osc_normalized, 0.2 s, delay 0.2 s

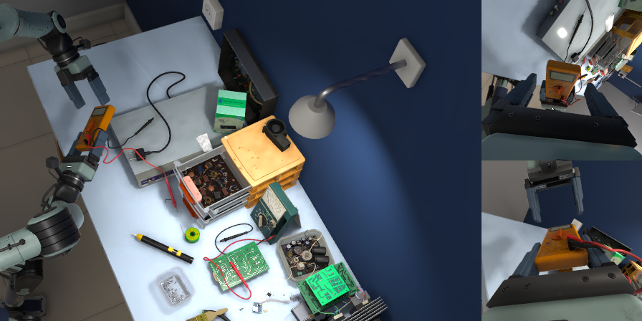R 301 290 114, 38 92 11, 67 -36 65, 75. L 300 375 160, 42 -55 -72, 67 -35 65, 94. Camera 426 -664 1654, 15 49 -86, 99 -10 12

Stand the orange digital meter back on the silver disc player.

[0.000, 0.000, 0.000, 0.000, 0.000, 0.000, -0.39, 0.052, -0.074, -0.097, 0.000, 0.000, 0.000, -1.00]
